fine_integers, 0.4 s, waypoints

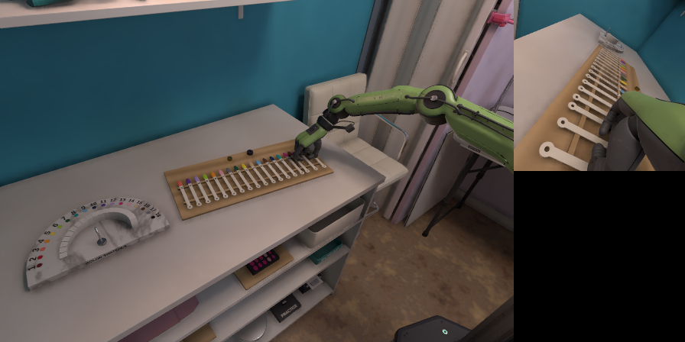R 417 -696 9, 3 1 -100, 100 4 3, 6, tips 18 32 107, 18 62 108, 6 44 74, -10 40 66. Base. Camera 869 58 659, -26 -73 -64, -95 30 4
41678,-69621,913,21676,22579,416,623,1761,3156,10657,1783,6207,10771,619,4352,7438,-993,4009,6648,0,0,0

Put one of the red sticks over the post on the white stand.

41654,-69610,834,21681,22572,409,0,1764,3638,10675,1881,5725,10774,613,4353,7457,-991,4028,6614,-3,0,3
